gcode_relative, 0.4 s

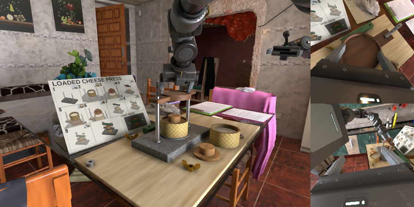R 359 -97 371, -35 93 -10, 93 36 10, 110. L 453 451 226, 61 -28 -74, -42 -91 0, 96. Base. Camera -129 855 337, 86 -46 -23, -48 -88 -1

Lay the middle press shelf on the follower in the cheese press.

T2 G91 G1 X-0.3 Y0.1 Z-41.3 A0.0 B0.0 C0.0 S103.9
